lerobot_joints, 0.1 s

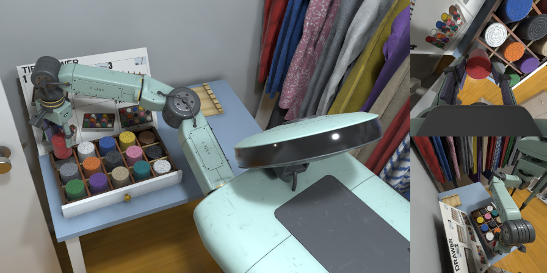R joints 15 113 -89 68 -69 99 -59, 785 221 142, 0 0 -100, -91 -41 0, 52. Torso joints 580. Base. Camera -74 469 1056, 49 -50 -72, -61 -78 12
{"j1.pos": 14.9, "j2.pos": 112.7, "j3.pos": -89.0, "j4.pos": 68.3, "j5.pos": -69.2, "j6.pos": 98.9, "j7.pos": -58.9, "grip.pos": 44, "t1.pos": 580.4, "forward.pos": 0.0, "left.pos": 0.0, "turn_left.pos": 0.0}

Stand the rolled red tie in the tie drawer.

{"j1.pos": 15.5, "j2.pos": 111.2, "j3.pos": -89.7, "j4.pos": 70.4, "j5.pos": -70.1, "j6.pos": 97.2, "j7.pos": -58.1, "grip.pos": 37, "t1.pos": 580.3, "forward.pos": 0.2, "left.pos": 0.0, "turn_left.pos": 0.0}
